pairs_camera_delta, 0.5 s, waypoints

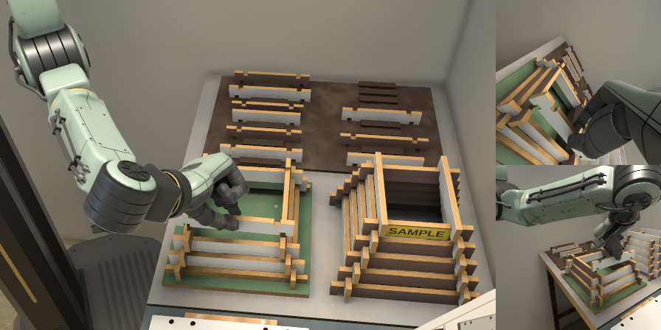R -25 82 840, 52 59 61, 18 -78 60, 0, tips 20 44 149, 23 67 150, 8 54 76, -13 51 67. Base. Camera 818, -2 -69 -73

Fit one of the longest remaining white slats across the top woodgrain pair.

position x=+0 y=+12 z=+14 rotation rx=+0.3 ry=+1.5 rz=+0.6 grip=+1 thumb thumb_x=+2 thumb_y=+10 thumb_z=-3 index index_x=+1 index_y=-9 index_z=-3 middle middle_x=+0 middle_y=-1 middle_z=+1 ring ring_x=+0 ring_y=+0 ring_z=+0
